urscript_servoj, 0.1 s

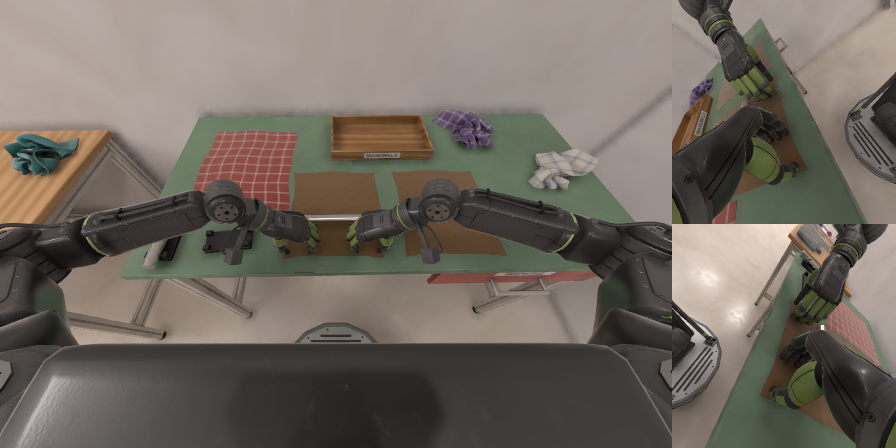R joints 57 52 -78 121 78 -52 -21, 341 -83 865, 0 1 -100, 9 100 1, 44, tips 15 17 124, 21 76 125, 4 77 125, -12 77 122, -28 79 109. L joints 56 54 -78 122 79 -52 -23, 339 97 865, 0 -1 -100, -9 100 -1, 44, tips 15 -17 124, 21 -77 125, 4 -77 125, -13 -77 121, -27 -79 109. Torso joints 434. Base. Head 0 58. Camera 91 0 1388, 53 0 -85, 0 -100 0
servoj([0.9869, 0.9010, -1.3639, 2.1197, 1.3562, -0.9082, -0.3719]) # right
rq_move(138) # right
set_thumb([0.015, 0.017, 0.124]) # right
set_index([0.021, 0.076, 0.125]) # right
set_middle([0.004, 0.077, 0.125]) # right
set_ring([-0.012, 0.077, 0.122]) # right
set_little([-0.028, 0.079, 0.109]) # right
servoj([0.9816, 0.9429, -1.3600, 2.1284, 1.3863, -0.9015, -0.4080]) # left
rq_move(138) # left
set_thumb([0.015, -0.017, 0.124]) # left
set_index([0.021, -0.077, 0.125]) # left
set_middle([0.004, -0.077, 0.125]) # left
set_ring([-0.013, -0.077, 0.121]) # left
set_little([-0.027, -0.079, 0.109]) # left
set_torso([0.434])
set_base([0.000, 0.000, 0.0000])
set_head([-0.0014, 1.0123])

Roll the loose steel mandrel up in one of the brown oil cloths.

servoj([0.9777, 0.9067, -1.3619, 2.1133, 1.3685, -0.8915, -0.3922]) # right
rq_move(136) # right
servoj([0.9726, 0.9480, -1.3590, 2.1219, 1.3968, -0.8877, -0.4250]) # left
set_thumb([0.015, -0.018, 0.125]) # left
set_index([0.021, -0.078, 0.125]) # left
set_middle([0.004, -0.077, 0.124]) # left
set_base([0.000, 0.000, -0.0001])
set_head([-0.0003, 1.0123])
